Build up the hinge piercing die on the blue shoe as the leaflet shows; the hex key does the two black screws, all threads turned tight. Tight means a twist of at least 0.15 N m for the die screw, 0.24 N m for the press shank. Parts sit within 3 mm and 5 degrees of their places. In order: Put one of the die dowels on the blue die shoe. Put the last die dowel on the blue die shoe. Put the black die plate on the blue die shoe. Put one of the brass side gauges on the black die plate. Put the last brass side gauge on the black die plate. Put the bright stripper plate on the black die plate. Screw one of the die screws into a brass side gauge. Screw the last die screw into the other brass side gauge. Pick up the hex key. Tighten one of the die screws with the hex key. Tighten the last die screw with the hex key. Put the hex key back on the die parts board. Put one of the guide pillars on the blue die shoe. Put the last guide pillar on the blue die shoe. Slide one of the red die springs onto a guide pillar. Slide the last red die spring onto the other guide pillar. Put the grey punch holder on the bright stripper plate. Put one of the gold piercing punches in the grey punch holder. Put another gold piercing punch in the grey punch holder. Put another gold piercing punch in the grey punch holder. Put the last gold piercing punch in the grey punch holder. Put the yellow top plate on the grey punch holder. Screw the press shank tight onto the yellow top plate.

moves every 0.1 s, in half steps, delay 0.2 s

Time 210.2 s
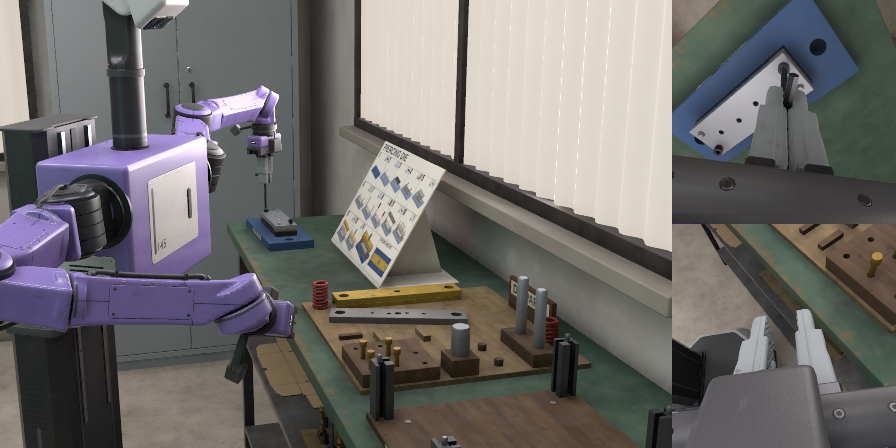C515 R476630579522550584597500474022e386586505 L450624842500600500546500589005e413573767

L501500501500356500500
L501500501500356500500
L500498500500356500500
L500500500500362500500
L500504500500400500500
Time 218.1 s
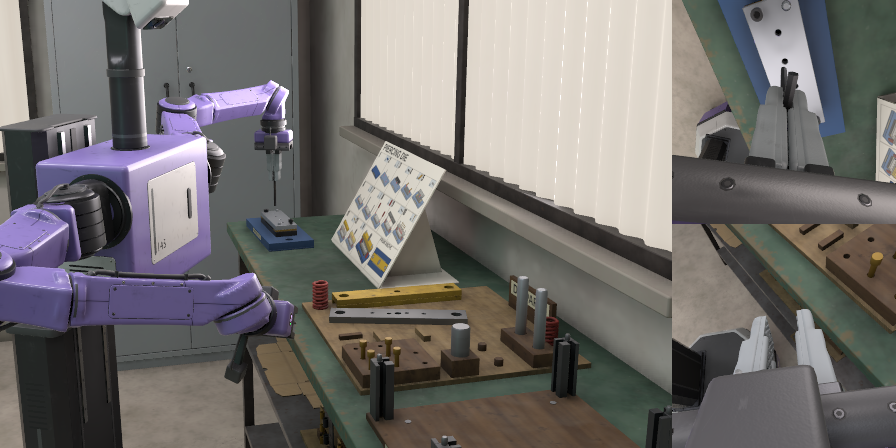C515 R476630579522550584597500474022e386586505 L458619828500600500600500492006e405569764

L520498465500382500500e487512498
L521498464500382500500
L521500464500382500500
L521500464500380500500
L520500465500380500500
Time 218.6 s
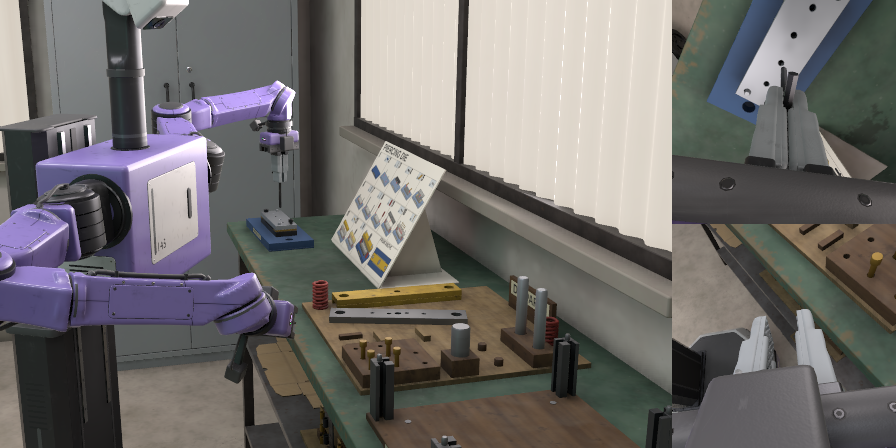C515 R476630579522550584597500474022e386586505 L462619821500600500573500568006e402572763

L520498465499380499500
L520498465499380499500
L520498465497382500500e499522501
L518498467499390501500e503518503
L515500472499404501500e501516501
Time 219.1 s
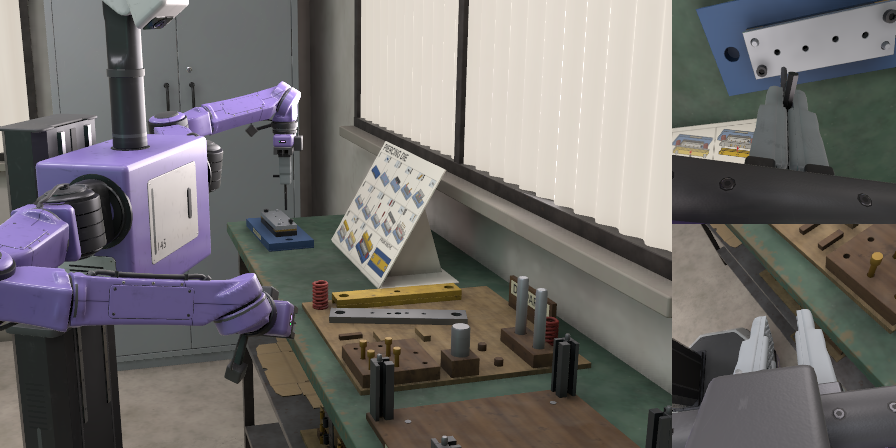C515 R476630579522550584597500474022e386586505 L466619814500600500499500600006e400578764

L512506478500426500500
L509510483500448500500
L506510489500470500500
hold
hold
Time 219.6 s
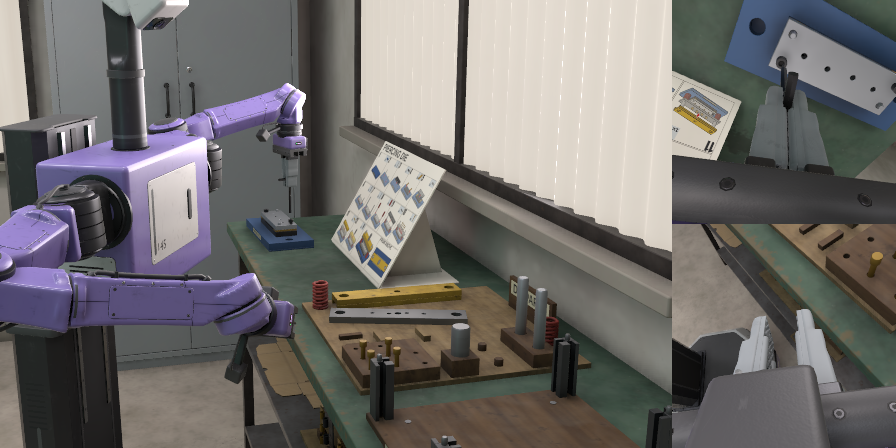C515 R476630579522550584597500474022e386587505 L469620809500600500445500583006e400582764

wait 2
L500500500500498500500
L500502500500488500500
L500506500500476500500
L500508500500466500500
L500510500500462500500
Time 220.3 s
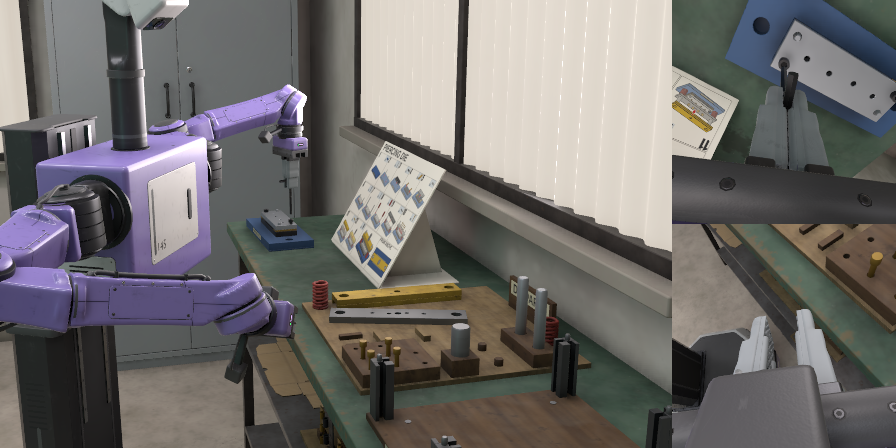C515 R476630579522550584597500474022e386587505 L469620809500600500440500580006e400583764

L499510501500462500500
L500510500500464500500
L500510500500474500500
L500510500
L500512500
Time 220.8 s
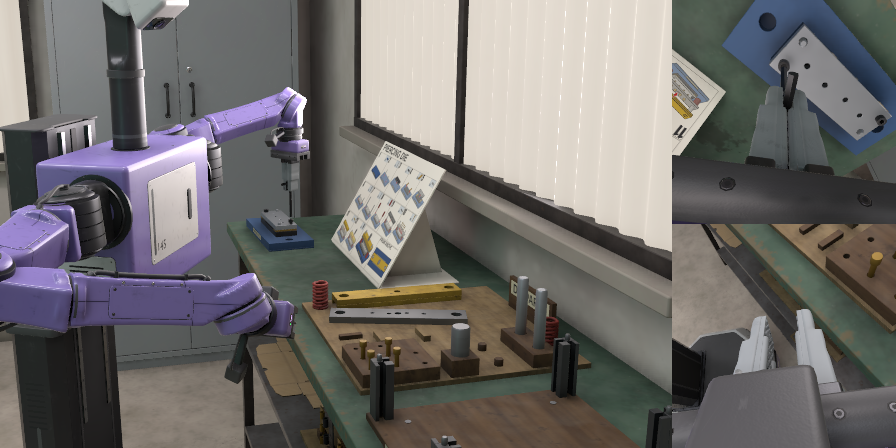C515 R476630579522550584597500474022e386587505 L469622809500600500422500563006e400585764

L500512500
L500512500
L500512500
hold
hold
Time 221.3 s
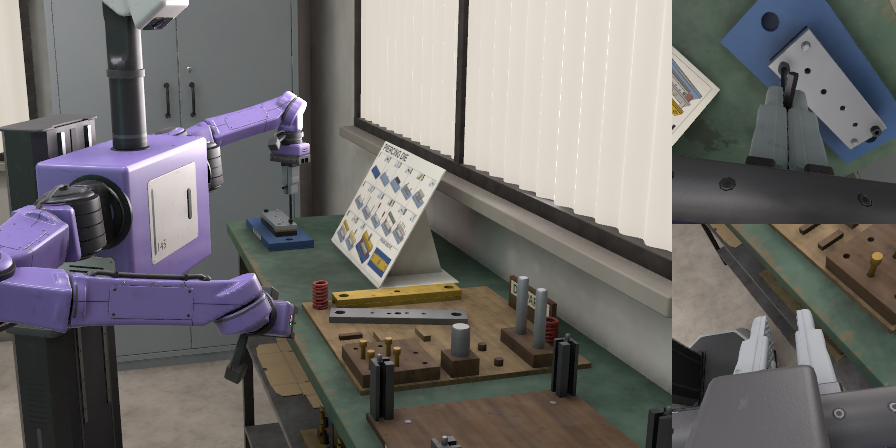C515 R476630579522550584597500474022e386587505 L469625809500600500418500558006e400587764

L500500500
hold
hold
hold
hold
